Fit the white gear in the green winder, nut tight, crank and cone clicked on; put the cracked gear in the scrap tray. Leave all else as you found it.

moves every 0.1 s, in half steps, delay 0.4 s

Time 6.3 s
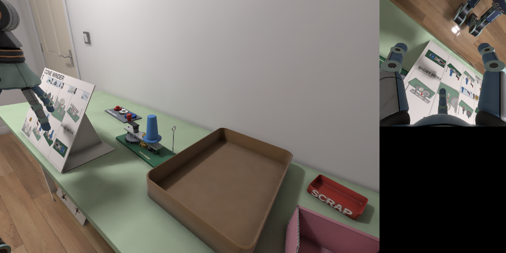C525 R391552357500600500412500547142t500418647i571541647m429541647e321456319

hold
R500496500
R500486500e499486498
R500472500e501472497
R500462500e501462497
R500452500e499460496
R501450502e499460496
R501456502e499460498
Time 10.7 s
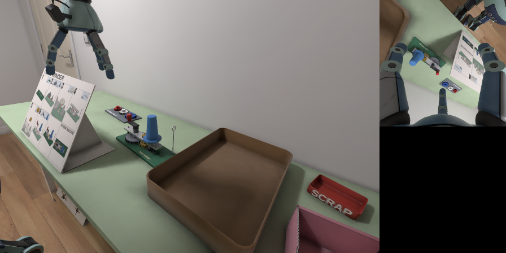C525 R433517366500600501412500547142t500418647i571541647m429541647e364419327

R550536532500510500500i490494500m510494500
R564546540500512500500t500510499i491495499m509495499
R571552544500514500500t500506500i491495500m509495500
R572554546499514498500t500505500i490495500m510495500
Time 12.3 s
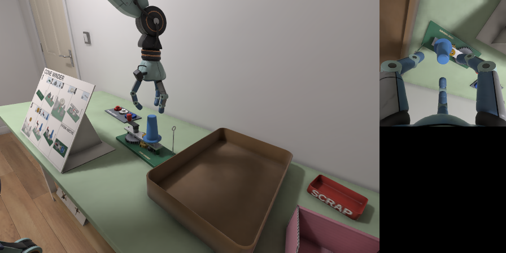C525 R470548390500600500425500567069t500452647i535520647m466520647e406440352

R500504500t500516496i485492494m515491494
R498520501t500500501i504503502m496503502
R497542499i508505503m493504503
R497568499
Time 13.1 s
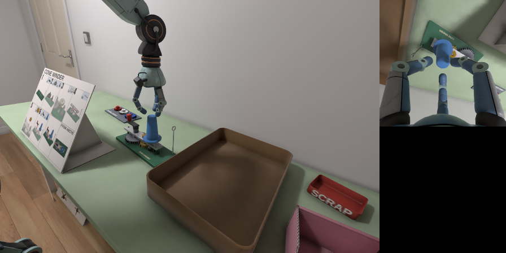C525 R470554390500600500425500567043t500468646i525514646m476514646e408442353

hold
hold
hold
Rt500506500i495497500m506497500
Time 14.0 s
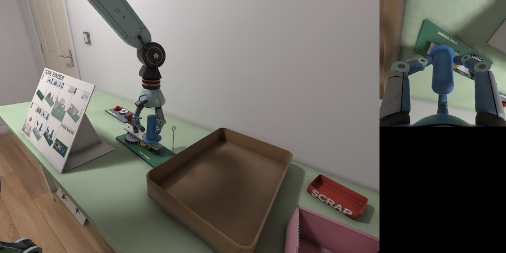C525 R470569390500600500426500567044t500470646i527516647m474515647e414449357

Rt500532479i460476466m540476465
Rt500535477i458476464m542476463
Ri459476465m542477464
hold
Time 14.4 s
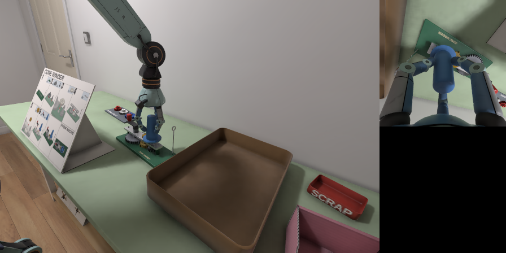C525 R470569390500600500426500567035t500475648i523514648m478513648e414449357

Rt500533479
hold
hold
R500484500
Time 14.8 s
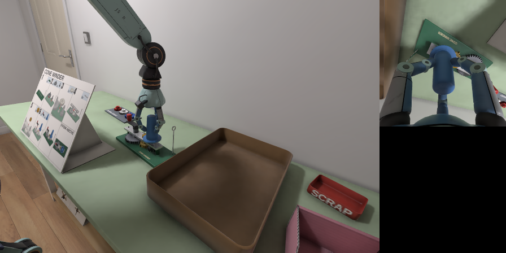C525 R470569390500600500426500567033t500476646i522513647m479512647e414449357

R499470496
R491464480
R484472457
R478496433
R470522415
R467536406
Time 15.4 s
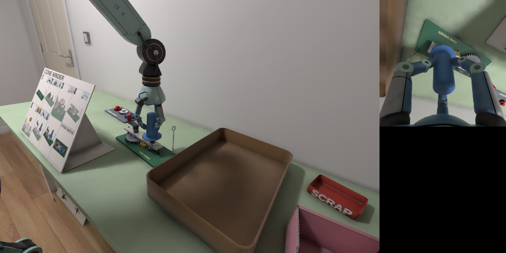C525 R470566389500600500426500567033t500476646i522513647m479512647e413447356

R467538406
R468538407
R466540408t500533480m542478464
R471548419
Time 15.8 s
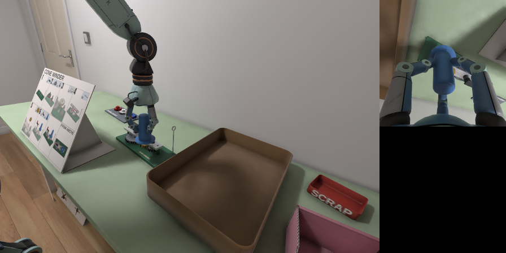C525 R465565376500600500425500567033t500476646i522513647m479512647e410441349

R476556432
R485554461
R493546485
R499526498
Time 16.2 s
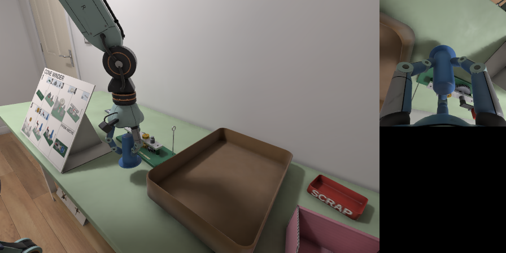C525 R458574355500600501426500567033t500476646i522513647m479512647e411440342

hold
R500500500
hold
Rt500526486i467480476m534482476
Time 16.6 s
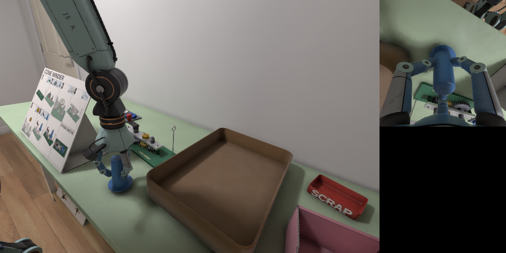C525 R455585345500600500426500567033t500476646i522513647m479512647e418445340

Rt500509496i487492494m513493494
Rt500499500i501500500m499500500
Rt500497500i502501500m498501500
Rt500496500i504502500m496502500
Rt500489500i509505499m490506499
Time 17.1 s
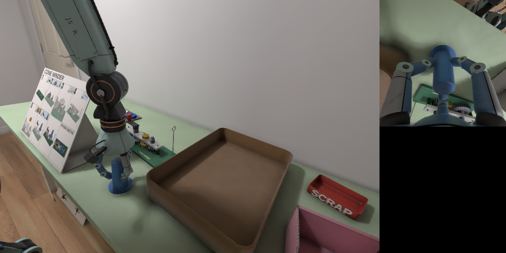C525 R455586345500600500426500567033t500476646i522513647m479512647e419445340

Rt500489500m490506499
Rt500494501i505503500m494504500
hold
Rt500502500m501500500
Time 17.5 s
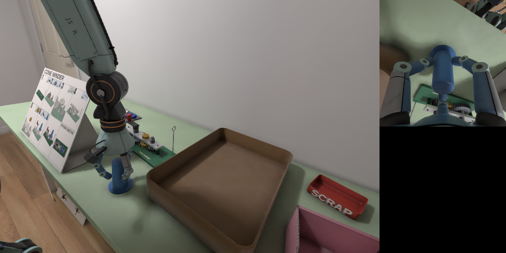C525 R455586345500600500426500567041t500471646i525515647m475514647e419445340

Rt500501500
hold
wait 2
R500496500
R500476500
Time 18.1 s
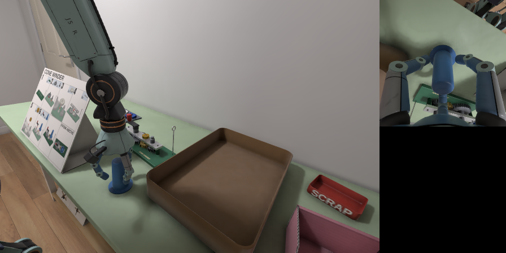C525 R455586345500600500426500567057t500464647i532518647m469518646e419445340

R500452500
R500424500
R498408507
R497424537
R496446573
R496470596
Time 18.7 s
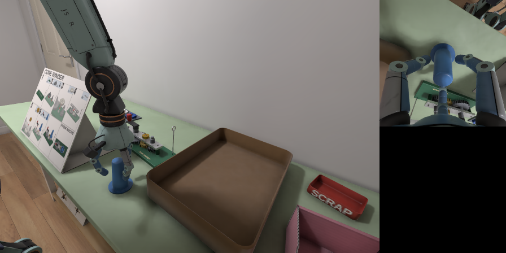C525 R455581345500600500426500567057t500464647i532518647m469518646e415442339

R494486605
R492494604
R489494602
R483494602
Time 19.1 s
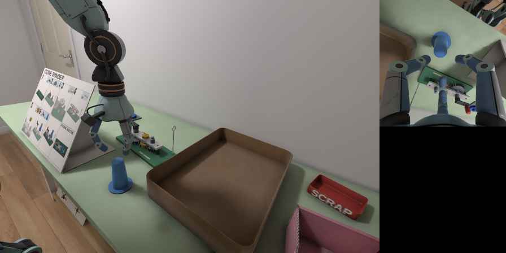C525 R454565353500600500426500567056t500464647i532518647m469518646e403433339

R479494604
R475494603
R470494602
R469494598
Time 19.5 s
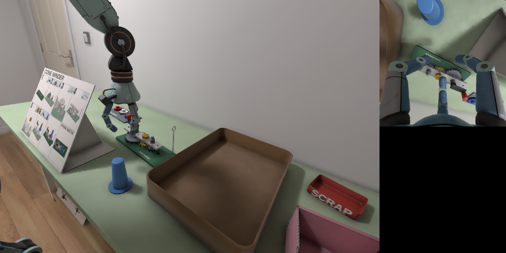C525 R452562376500600499426501567056t500464647i532518647m469518646e401435348

R469496592
R475504573
R483512550
R492510526
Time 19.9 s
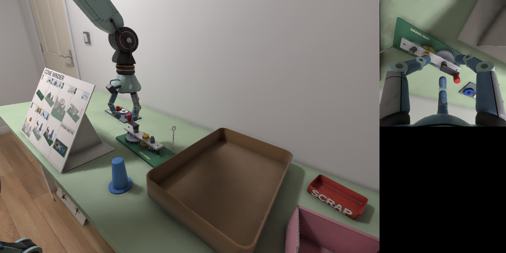C525 R447560399500600499426501567056t500464647i532518647m469518646e399439358

R497504509
hold
hold
R500518500t500505500i495497500m504498500
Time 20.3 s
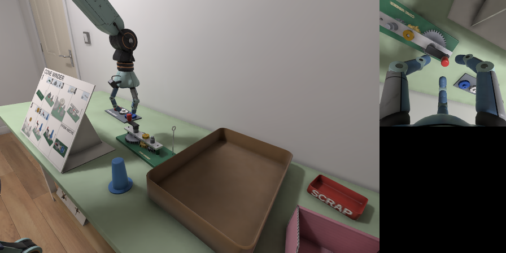C525 R441561415500600499426500567056t500464647i532518647m469518646e397443366

R499538498
R499544498t500505500m504498500
R500540500t500504500i497498500m504498500
R500524500t500509497i489494496m510494496
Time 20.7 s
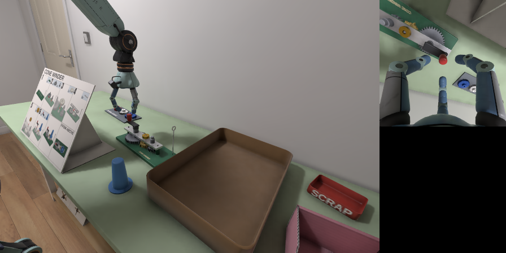C525 R440562417500600500426500567056t500464647i532518647m469518646e397443366

Rt500501500i498499500m502499500
hold
hold
Rt500505501i496498501m503498501
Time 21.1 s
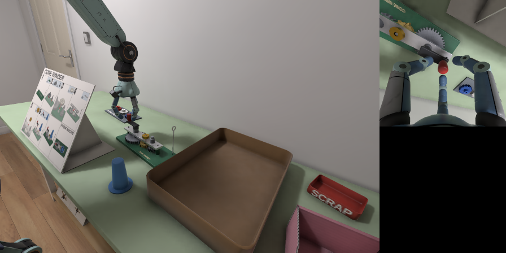C525 R440571416500600500426500567044t500470647i526515647m474516646e400447369

Rt500511500i490494500m509494500
Rt500512500i489494500m510494500
Rt500513500i489493500m510494500
Rt500505500i495497500m509495500
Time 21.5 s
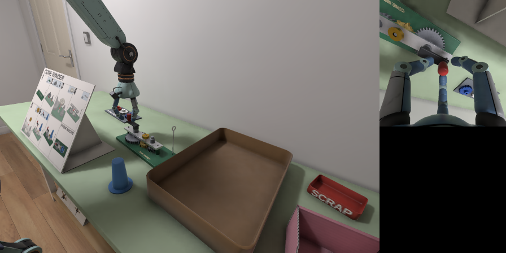C525 R440571416500600500426500567041t500471646i524514647m475514646e400448370

Rt500501500i498499499m501500500
Rt500513492i482489488m517490489
Rt500525484i468481474m530483476
Rt500525484m530483476
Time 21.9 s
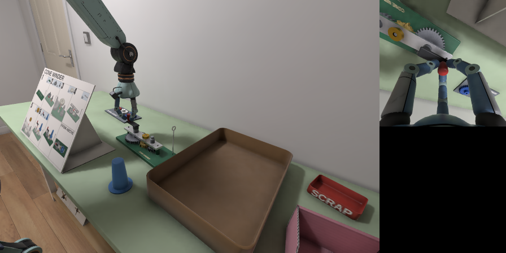C525 R440571416500600500426500567017t500484647i514509648m485509647e400448370

hold
hold
hold
hold
